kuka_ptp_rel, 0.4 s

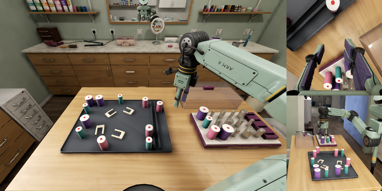R joints 79 113 -73 105 -63 100 -22, 635 -159 130, -1 0 -100, 81 -59 0, 45. Torso joints 592. Base. Camera 242 1 473, 78 1 -63, 1 -100 0

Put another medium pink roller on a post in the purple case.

PTP_REL {A1 -11.90, A2 0.53, A3 -4.76, A4 -3.48, A5 -1.04, A6 -2.94, A7 5.19}
